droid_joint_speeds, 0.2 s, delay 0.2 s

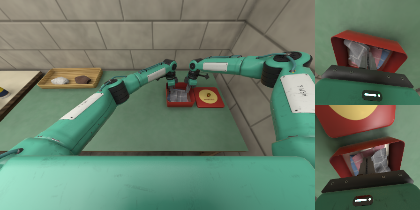R joints 91 29 -120 69 112 -67 -57, 683 -227 70, -14 9 -99, -99 0 14, 3. L joints 70 -6 -78 43 80 -83 -43, 680 -112 70, -15 -18 -97, 99 0 -15, 4. Torso joints 684. Base. Head 0 54. Camera 130 -2 665, 58 0 -82, 0 -100 0

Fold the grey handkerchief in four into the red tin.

[-0.07, -0.06, 0.00, -0.10, -0.09, 0.10, 0.00, 0.96, -0.02, -0.08, -0.01, -0.19, -0.06, 0.12, -0.13, 0.95, 0.000, 0.000, 0.000, 0.00, 0.00, 0.00]
